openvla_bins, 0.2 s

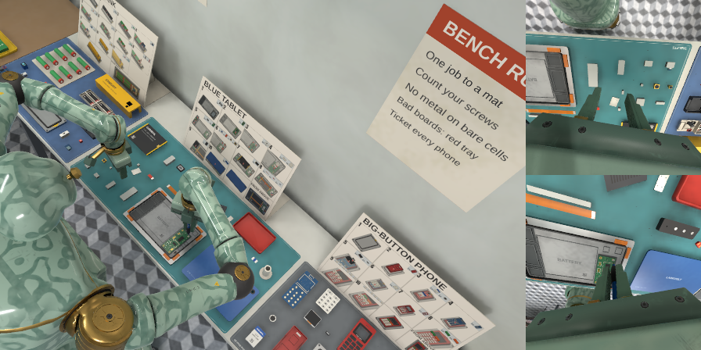R -225 158 1308, -20 66 73, 94 33 -3, 11. L -457 -18 1359, -15 53 84, -59 -73 35, 43. Base. Camera 1282, 15 -53 -84

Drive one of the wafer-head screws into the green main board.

129 128 127 123 143 152 0 128 128 128 128 128 128 100 128 128 128
